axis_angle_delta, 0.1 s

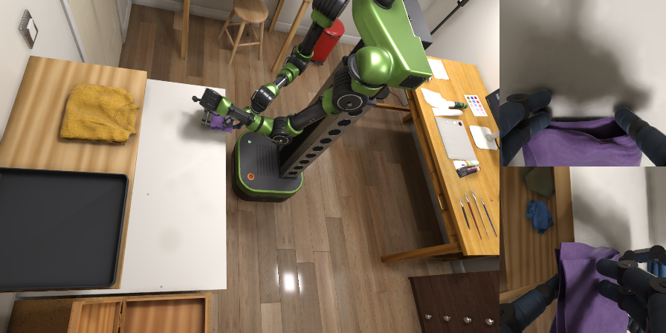R 414 93 811, 80 28 -53, 55 3 84, 26, tips 0 -21 145, 12 21 146, -12 21 146. L 512 56 818, 0 1 -100, -21 -98 -1, 61, tips 0 40 145, 12 -39 146, -12 -39 147. Base. Camera 644 854 2041, -24 -40 -89, -97 3 25

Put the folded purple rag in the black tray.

right position: -0.2 0.0 0.2; gripper: 1.8; thumb: 0.0 0.4 0.0; index: 0.0 -0.5 0.0; middle: 0.0 -0.5 0.0
left thumb: 0.0 0.0 0.0; index: 0.0 0.0 0.0; middle: 0.0 0.0 0.0
base: 0.0 0.0 0.0
